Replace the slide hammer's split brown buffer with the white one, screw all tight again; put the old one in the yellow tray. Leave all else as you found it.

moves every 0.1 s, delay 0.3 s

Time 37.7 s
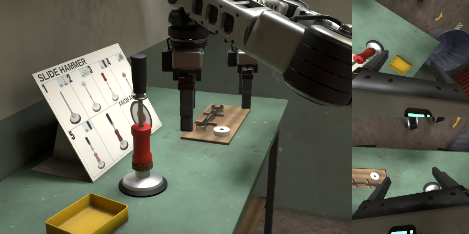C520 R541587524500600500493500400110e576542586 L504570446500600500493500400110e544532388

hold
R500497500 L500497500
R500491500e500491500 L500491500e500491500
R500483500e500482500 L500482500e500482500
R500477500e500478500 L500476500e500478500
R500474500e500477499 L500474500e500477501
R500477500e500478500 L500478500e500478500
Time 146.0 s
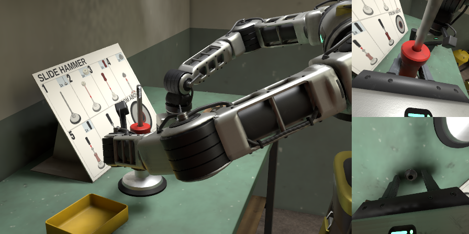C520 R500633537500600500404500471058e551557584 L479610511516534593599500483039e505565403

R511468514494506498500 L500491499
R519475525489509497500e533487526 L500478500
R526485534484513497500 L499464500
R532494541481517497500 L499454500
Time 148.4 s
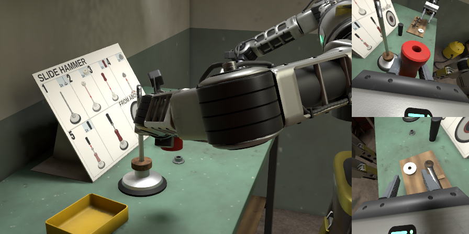C520 R538615593466565432411499545058e613543604 L498594484514546587599500484039e516540374

L510545493505500499500e510535503
L506535497e505525506
L502523500501500500500e502516506
L501511500e500508504
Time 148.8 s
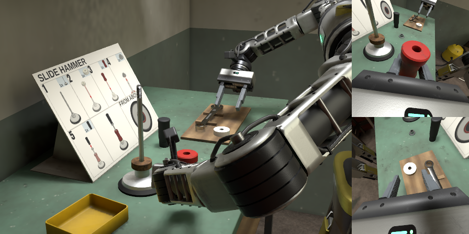C520 R538615593466565432411499545058e613543604 L506619479515535592599500484039e523563371

L501505499
L500501499
hold
hold
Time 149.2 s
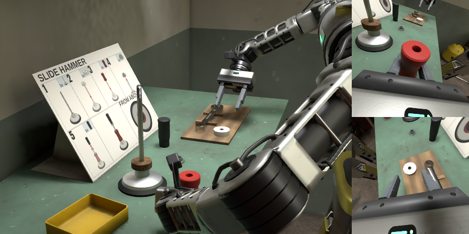C520 R538616593466565432411500545058e613543604 L506626479515534593599500484039e524568373

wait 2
R502499500
R502499499
hold
L500499500
hold
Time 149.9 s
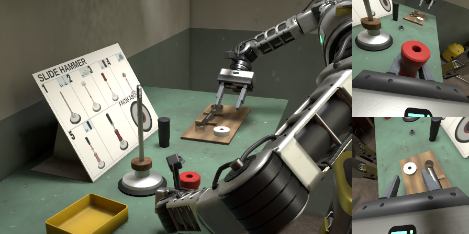C520 R539615593466565432411499545058e614543603 L506626479515534593599500484039e524568373

L500500500500500500531
hold
hold
hold
hold
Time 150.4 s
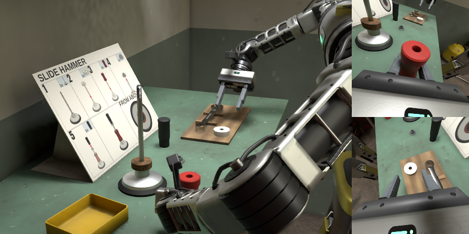C520 R539615592466565432411499545058e614543603 L506626479515534593599500484048e524568373

hold
L500500498
L499498493
R500500500 L498494487
L497485479
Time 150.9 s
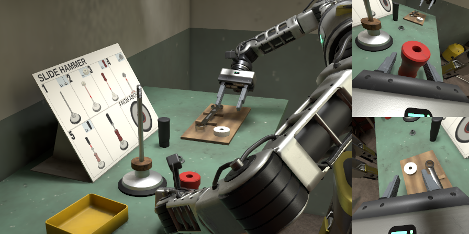C520 R539615592466565432411499545058e614543603 L506626479515534593599500484070e524568373

L496477473499500500500
L495468479497501501500
L494462490495501501500
L487466508492500501500
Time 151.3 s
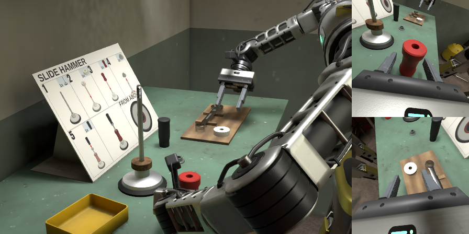C520 R539615592466565432411499545058e614543603 L505623473515534593599500484070e526564369

L478476524489500501500e474478517
L466489534488500502500e460481534
L457501537488500502500e456486546
L456506536489500502500e461489549
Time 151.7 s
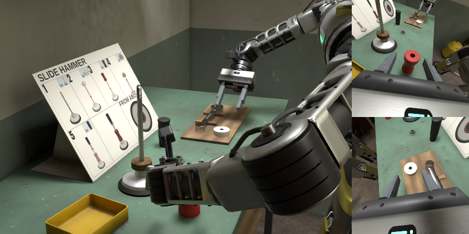C520 R539615592466565432411499545058e614543603 L502608469514542590599500484070e528553364

L459506533490500502500
L469505525492499501500
L480504516495499501500
L490502507
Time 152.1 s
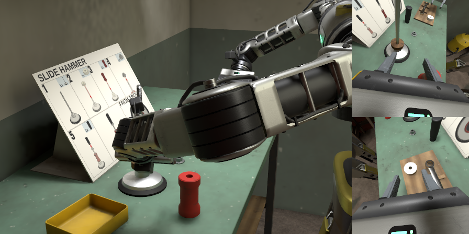C520 R539615592466565432411499545058e614543603 L485607484514558581599500483070e510546382

hold
hold
hold
hold
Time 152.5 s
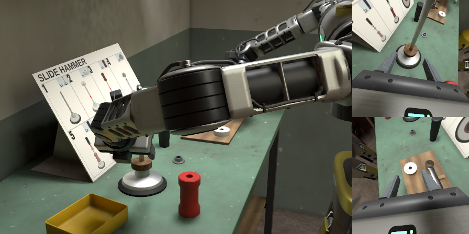C520 R539615592466565432411499545058e614543603 L475608492512564576599500484070e504545395

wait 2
R498505495499500500508 L502504506
R495512488 L503510513
R491521481 L504516520
R490527476 L505520525
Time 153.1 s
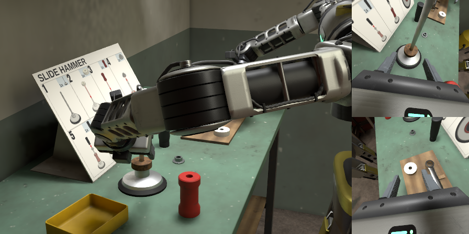C520 R539615592466565432411499545058e614543603 L475608492512564576599500484070e504545394

R490526478 L505520525
R492521482 L504517521
R495513489 L502510513
R498507495 L501505505
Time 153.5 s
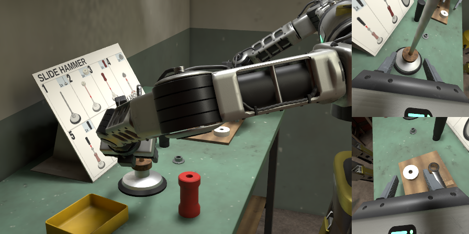C520 R535625583466564431410500544066e608548604 L477616502512564576599500484070e501551404

R499503499 L500502501
hold
hold
R500499500500500500471 L500500500500500500467
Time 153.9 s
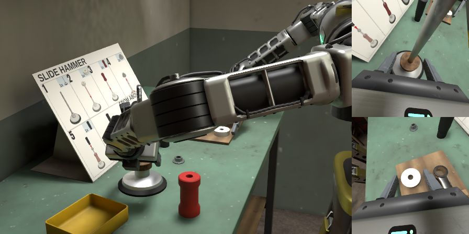C520 R533630579466564431411500545066e606550604 L478620506512564576599500484070e501553407

hold
hold
hold
hold
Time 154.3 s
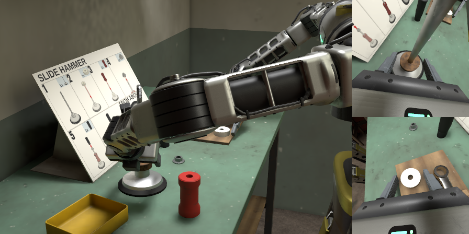C520 R533630579466564431411500545058e606550604 L478620507512564576599500484056e501553407

L500499500
L500497500
L500491500
L500483500
L500471500
L500462500e498470497
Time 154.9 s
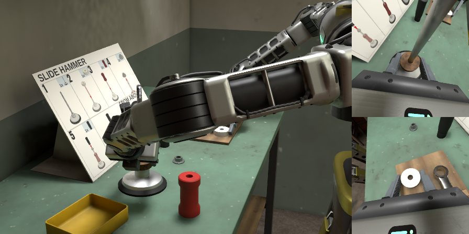C520 R533630579466564431411500545049e606550604 L478620507512564576599500484048e501552407

R500499500 L500457500e500468496
R500497500 L500455500
R500489500 L500455500
R500480499 L500454500
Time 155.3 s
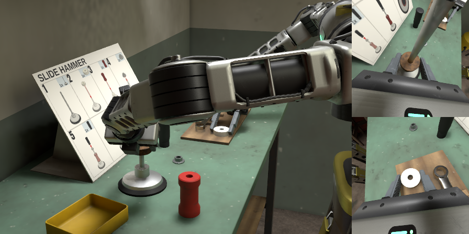C520 R533630579466564431411500545049e606549604 L478605507512564576599500484048e501540405

R497468496 L500454500
R492458492500499500500 L500455500
R485456484 L499455498
R478457475500498500500 L497457494499498500500e509473494
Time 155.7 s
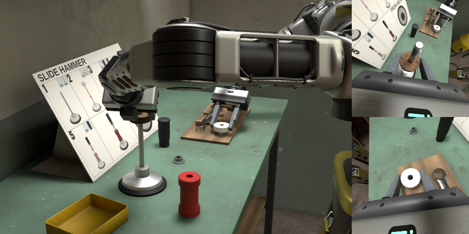C520 R533625579466564431411500545049e608547604 L478588507512564576599500484048e502531403

R472460467500498500500 L492469482499494500500
R468462463500497500500 L487484468498490500500
R466463462500497500500 L483509460498486500500
R466464462499498500500e465502501 L481530457498485500500
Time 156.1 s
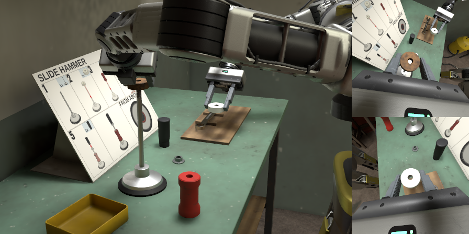C520 R526607572467564431410500543049e611544604 L477568505511565575599500485048e505520401

R466464462499498500500e461499499 L481540455498485500500
R466464462500498500500e459497497 L481542454497484500500
R467464462500498500500 L482543454497484499500
R467464462500498501500 L482543454497484499500e510523477
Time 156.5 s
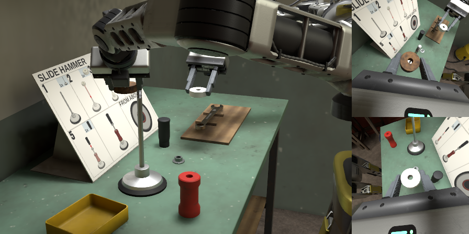C520 R510588553470564429408500539049e594545604 L469572487494567574600500508048e512519386

R467466462499498501500 L482543454497484499500e511530476
R468470461499498500500 L482540456498485499500e510527481
R472478461500498500500 L486531466498488500500e508516488
R478487464 L491521477498492500500e505510493
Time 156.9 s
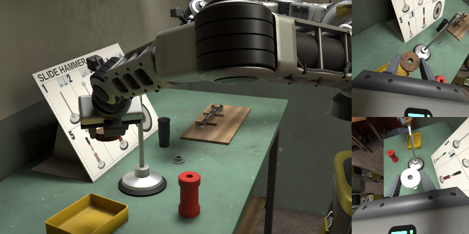C520 R497574539473565429407500536049e579544602 L462589469479570569596500529048e515525378

R485496473 L495510488499496500500
R491500482
R497502491
hold
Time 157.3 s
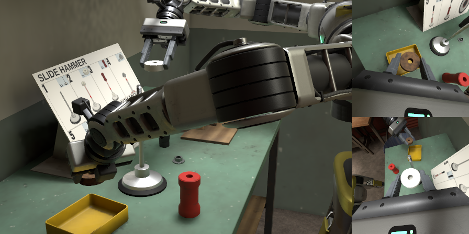C520 R483564520475565428406500533049e559540593 L456604453468572561589500546048e519534371

hold
hold
hold
hold
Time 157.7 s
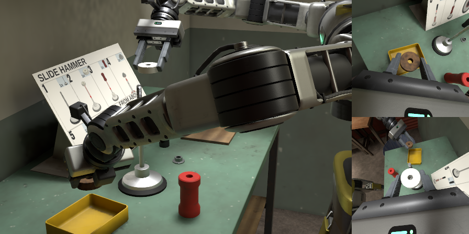C520 R482564517474564428406500534049e558540592 L456604452467572561588500547048e519534371

R500500500
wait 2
R498500493 L498507504
R495500485 L495516509
R491501477 L491527514
R489501472 L490537517
R491503475 L492541514
R494505482 L494540509
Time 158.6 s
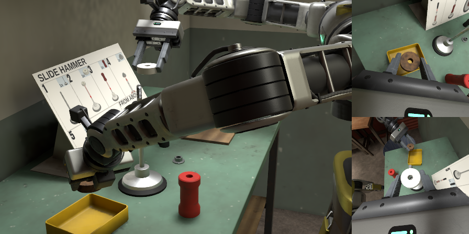C520 R481564513475564428406500533049e556540591 L455607454468572561589500547048e517536374

R497506491 L497532504
R499506498 L500523501
R500504501 L500512500
L500506500
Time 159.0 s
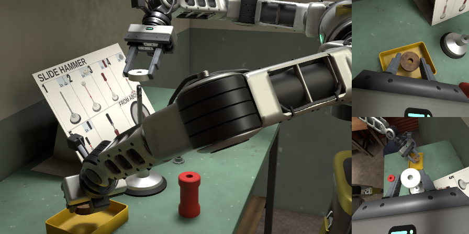C520 R477566502475565428406500533049e549540585 L451626461468572562589500546048e510549383

hold
hold
hold
R500501500 L500499500500500500510
